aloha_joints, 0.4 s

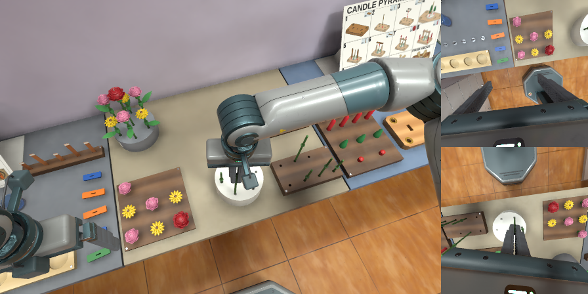R joints 109 18 -98 106 -74 84 -79, 530 -7 178, 2 0 -100, 26 96 0, 5. L joints -19 129 27 124 123 -73 45, 442 354 245, 0 0 -100, 0 -100 0, 128. Torso joints 596. Base. Camera 298 90 793, 47 -12 -88, -29 -96 -2
[-0.326, 2.245, 0.474, 2.169, 2.142, -1.275, 0.785, 1.00, 1.911, 0.311, -1.703, 1.848, -1.289, 1.462, -1.375, 0.04, 0.596, 0.000, 0.000, 0.000]

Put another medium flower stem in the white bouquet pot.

[-0.327, 2.245, 0.474, 2.169, 2.141, -1.275, 0.785, 1.00, 1.894, 0.309, -1.713, 1.857, -1.308, 1.448, -1.365, 0.00, 0.595, 0.000, 0.000, 0.000]
